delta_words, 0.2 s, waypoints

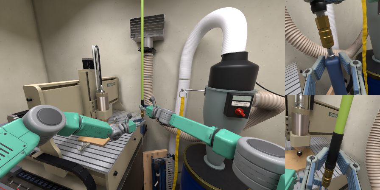R -1 240 675, -61 1 80, 80 0 61, 17. L -1 350 674, 76 0 64, 64 0 -76, 30. Base. Camera 1479, 0 23 97, 100 0 0

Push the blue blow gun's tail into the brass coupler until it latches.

R right 0 tipaway 0 close 17 L up 9 tipaway 0 close 30 B500500500
